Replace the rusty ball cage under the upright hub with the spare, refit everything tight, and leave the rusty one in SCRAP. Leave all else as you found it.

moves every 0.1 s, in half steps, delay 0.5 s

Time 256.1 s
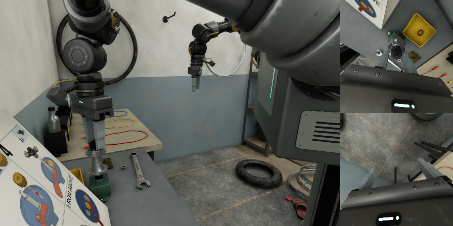C515 R536538509500600500472500404110e595448510 L453553359500600500410500543036e472464304

L500500498500386500488e502496502
L500498500500428500500
hold
L500500500
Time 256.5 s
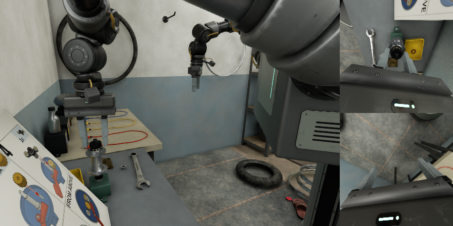C515 R536538509500600500472500404110e595448510 L453553359500600500410500457036e472464303

hold
L500500500500500500497
hold
hold
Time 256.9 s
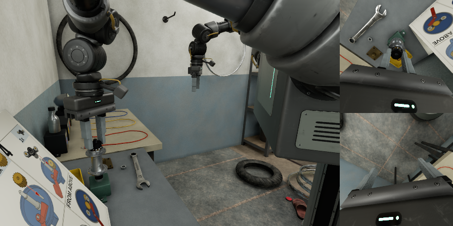C515 R536538509500600500472500404110e595448510 L453553359500600500455500411027e472464304

L500500500500550500500
L500500500500600500500e508482506
L500500500500622500500
L500500500500622498500
L500500500500622498500e510478508
L500500500500620500500
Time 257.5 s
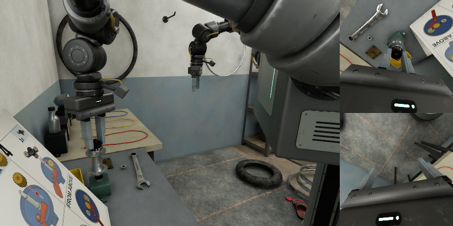C515 R536538509500600500472500404110e595448510 L453553359500600500452500412027e472464304

L502500500500622500500e512476510
L502500500500620498500e506488506
L502500500500624498500
L502500500500622498500e498504498
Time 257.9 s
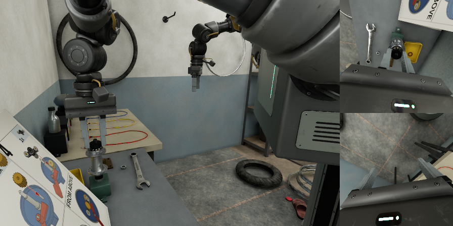C515 R536538509500600500472500404110e595448510 L453553359500600500402500480027e474459305

L502500500500622500500
L502500500500620498500e500500500
L502500500500620498500e498504500
L502500500500622500500
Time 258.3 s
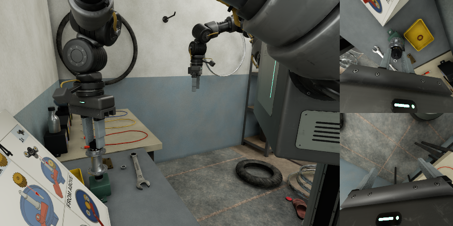C515 R536538509500600500472500404110e595448510 L453553359500600500423500564027e476456307

L502500500500622500500e500500500
L502500500500622498500
L502500500500622498500e496506498
L502500500500622500500
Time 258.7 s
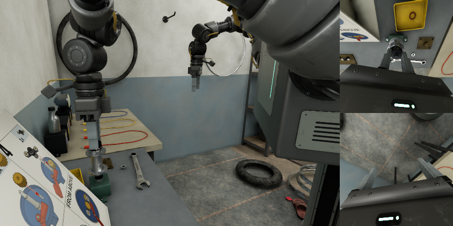C515 R536538509500600500472500404110e595448510 L453553359500600500502500600027e475457307

L502500500500622498500e498504498
L502500500500622498500
L502500500500622498500e500500498
L502500500500622498500e498502498
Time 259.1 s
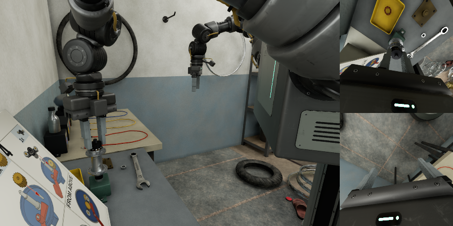C515 R536538509500600500472500404110e595448510 L453553359500600500579500561027e475456307

L500500500500620498500
L500500500500614498500
L500500500500572498500
hold
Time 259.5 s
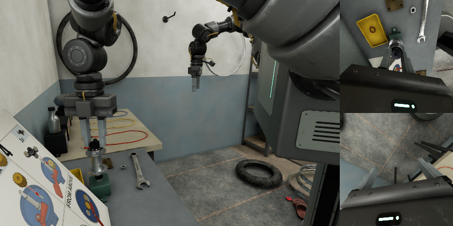C515 R536538509500600500472500404110e595448510 L453553359500600500597500476027e476456307

hold
hold
L500500500500500500509
hold
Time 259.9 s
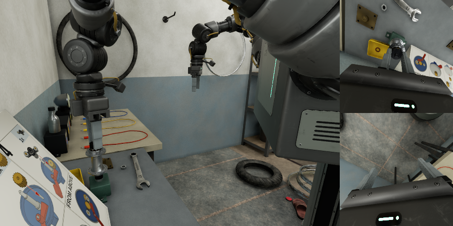C515 R536538509500600500472500404110e595448510 L453553359499600500548500412027e476455308

hold
hold
L500500498500492500500
L502500498500450500500
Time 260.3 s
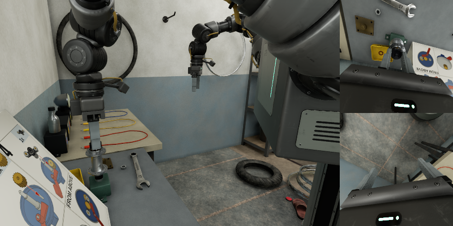C515 R536538509500600500472500404110e595448510 L453553359500600500544500410027e476455308

L502500500500406500500
L500500500500384500500
L498500500500380500500
L500500500500378500500e492518496
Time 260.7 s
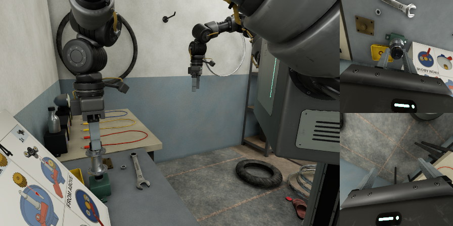C515 R536538509500600500472500404110e595448510 L453553359500600500545500410036e476455307

L500500500500376500500
L500500500500380500500
L500500498498380500500
L500500500498378500500
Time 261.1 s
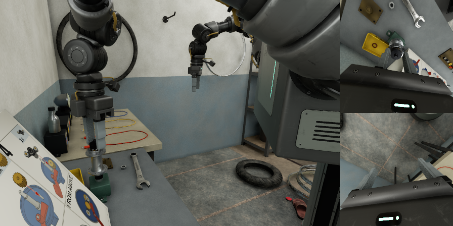C515 R536538509500600500472500404110e595448510 L453553359500600500591500458036e474459305

L500502500500378500500e498504500
L500500500500378502500e502494500
L502498498500380502500
L502500500500378500500e502498500
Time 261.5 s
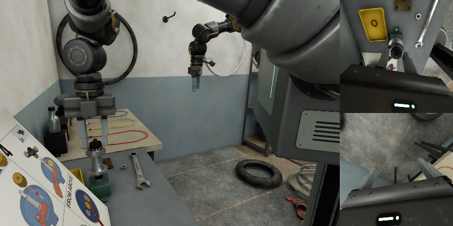C515 R536538509500600500472500404110e595448510 L453553359500600500590500545036e472463304

L500502498500376500500
L500500500498376500500e502494504
L500498500500380500500e502494504
L500498500500380500500
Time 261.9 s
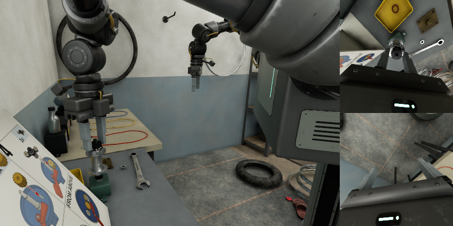C515 R536538509500600500472500404110e595448510 L453553359500600500522500598036e472465303

L500500500500378500500e500500500
L498500500500378500500
L500500500498378500500e502496502
L502500500500378500500e502496502
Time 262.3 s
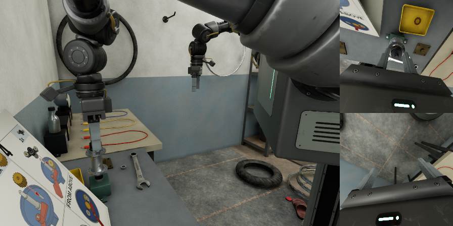C515 R536538509500600500472500404110e595448510 L453553359500600500437500578036e472464304

L500500500500378500500
L500500500500378500500e500500500
L500500498498388500488
L500498498500428500500
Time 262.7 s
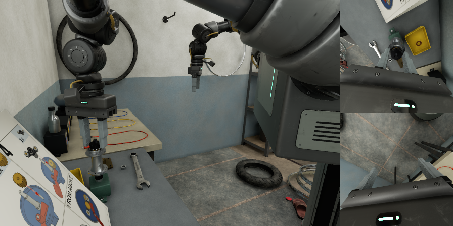C515 R536538509500600500472500404110e595448510 L453553359500600500400500500036e472464304

L500500500500472500500
hold
hold
hold
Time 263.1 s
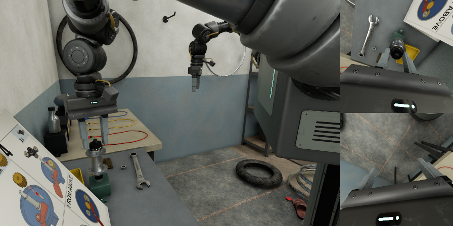C515 R536538509500600500472500404110e595448510 L453553359500600500437500422036e472464304

L500500500500550500500e506486504
L500502500500600500500
L500502500500622500500e510476508
L500502500500622500500
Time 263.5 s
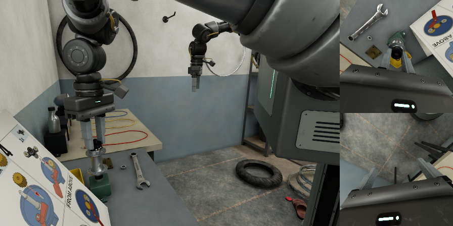C515 R536538509500600500472500404110e595448510 L453553359500600500455500411027e472465303

L500502500500622500500
L502502500500622500500e510480508
L502502500500622498500
L502502500500622498500
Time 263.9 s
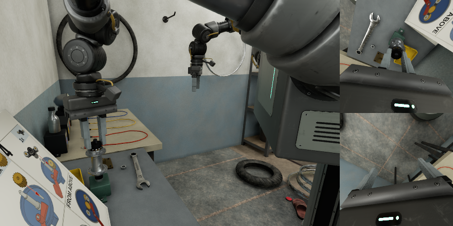C515 R536538509500600500472500404110e595448510 L453553359500600500414500449027e473462305

L502502500500622498500e502494502
L502502500500622498500
L502502500500622498500e498504498
L502502500500622498500
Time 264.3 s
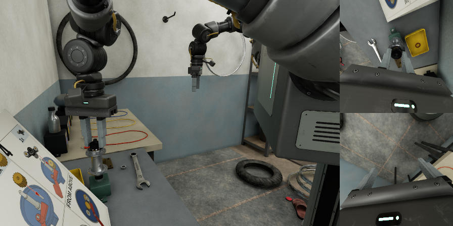C515 R536538509500600500472500404110e595448510 L453553359500600500406500535027e475458306

L502502500500622498500e498506500
L502502500500622498500
L502502500500620498500e498504502
L502502500500620500500
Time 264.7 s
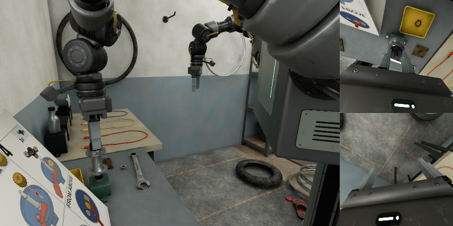C515 R536538509500600500472500404110e595448510 L453553359499600500469500595027e475456307

L502502500500622500500e496506500
L502502500500622500500
L502502500500624500500e498504500
L502502500500622500500e498504500
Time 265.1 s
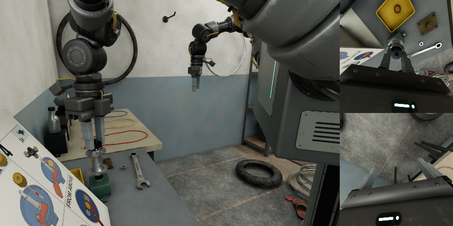C515 R536538509500600500472500404110e595448510 L453553359500600500554500584027e475456307

L502502500500620500500e498504500
L502502500500622500500e498504500
L500502500500622500500
L500502500500614498500
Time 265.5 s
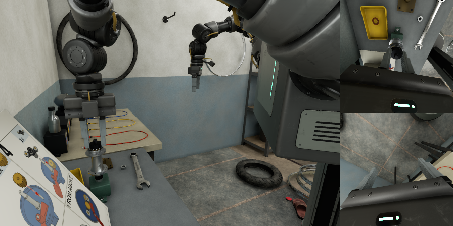C515 R536538509500600500472500404110e595448510 L453553359500600500600500509027e475456307

L500502500500572500500
hold
hold
L500502500500500500500
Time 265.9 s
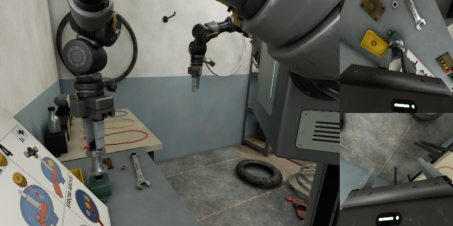C515 R536538509500600500472500404110e595448510 L453553359500600500570500429027e475456307

hold
L500502500500500500509
hold
hold
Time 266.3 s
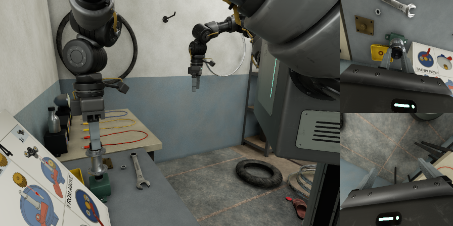C515 R536538509500600500472500404110e595448510 L453553359500600500544500410027e476455307

hold
L500498500500490500500
L502498500500450500500
L500500500500406500500
L500500498500382500500
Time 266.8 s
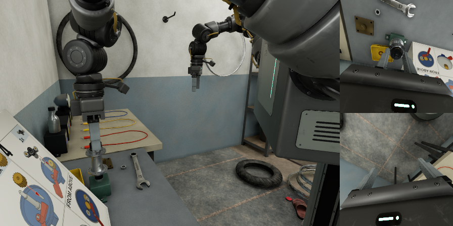C515 R536538509500600500472500404110e595448510 L453553359500600500543500410036e476455308

L498500498500380500500
L500500500500378500500e492516494
L500500500498380500500
L500498500498378500500
